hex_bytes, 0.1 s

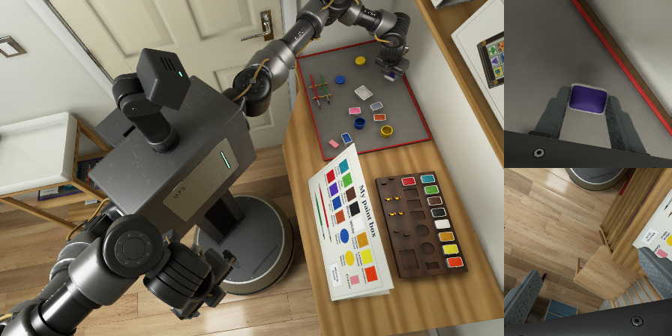R -184 688 65, 0 100 0, 67 0 74, 110. L 375 1109 884, 20 96 22, 74 0 -67, 41. Base. Camera 1178, -14 90 42, 99 16 0

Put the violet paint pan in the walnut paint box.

80080080080080080000077A86F7B97B98058E4ACF800800800
